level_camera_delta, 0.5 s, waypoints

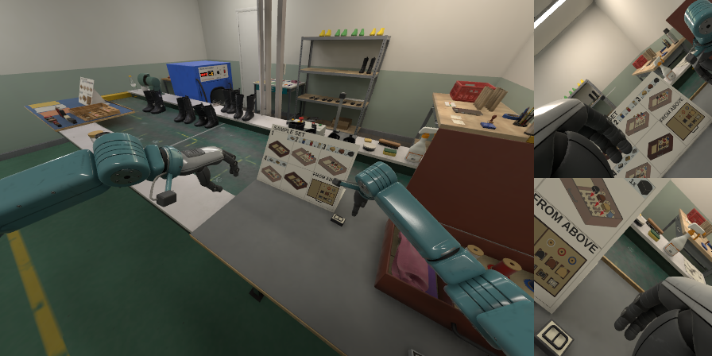R 318 462 436, 0 100 0, 63 1 78, 45, tips 15 17 124, 21 77 126, 4 77 126. L -108 287 372, 28 91 31, -62 42 -66, 41, tips 15 -19 124, 21 -75 125, 4 -75 125. Base. Head 0 37. Camera 591, 0 60 80, 100 0 0

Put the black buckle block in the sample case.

R473557542500501500501t500500500i500500500m500500500 L500500500500500500501t500499500i500501500m500500500 B500500500 E500500
